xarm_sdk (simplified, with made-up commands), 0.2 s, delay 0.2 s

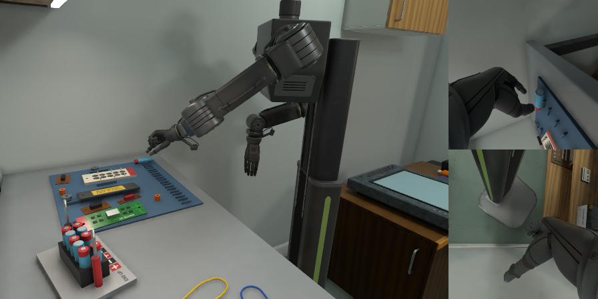R 87 -250 804, -5 -60 -80, 10 79 -60, 81, tips 13 -10 103, 18 89 104, 3 90 105, -11 90 102, -24 88 86. L 517 -105 907, 71 41 -57, -50 87 1, 14, tips 13 -21 105, 13 -58 105, 6 -37 62, -8 -33 56, -18 -33 50. Base. Camera 302 1015 1285, -6 -95 -31, -100 5 3
right.set_servo_cartesian([86.9, -250.3, 803.9, -143.1, 1.3, 173.7])
right.set_gripper_position(850)
right.move_thumb(12.6, -10.4, 103.3)
right.move_index(17.7, 89.0, 104.3)
right.move_middle(3.3, 89.6, 105.3)
right.move_ring(-10.5, 89.9, 102.2)
right.move_little(-23.7, 87.9, 85.8)
left.set_servo_cartesian([516.8, -104.8, 906.8, 179.4, 55.0, -150.5])
left.set_gripper_position(150)
left.move_thumb(13.0, -20.6, 104.9)
left.move_index(13.1, -58.1, 105.3)
left.move_middle(5.7, -36.7, 61.7)
left.move_ring(-8.2, -33.4, 55.6)
left.move_little(-18.2, -33.1, 49.7)
base.move(0.0, 0.0, 0.0)

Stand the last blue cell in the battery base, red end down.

right.set_servo_cartesian([87.0, -250.3, 803.9, -143.1, 1.3, 173.7])
right.move_thumb(12.5, -10.3, 103.3)
left.set_servo_cartesian([516.9, -104.5, 878.9, 179.5, 55.0, -150.5])
left.set_gripper_position(169)
left.move_thumb(13.1, -19.3, 104.8)
left.move_index(13.1, -59.9, 105.3)
left.move_middle(5.7, -36.9, 61.0)
left.move_ring(-8.3, -33.4, 55.6)
left.move_little(-18.0, -33.1, 49.8)
base.move(-0.1, 0.1, 0.0)
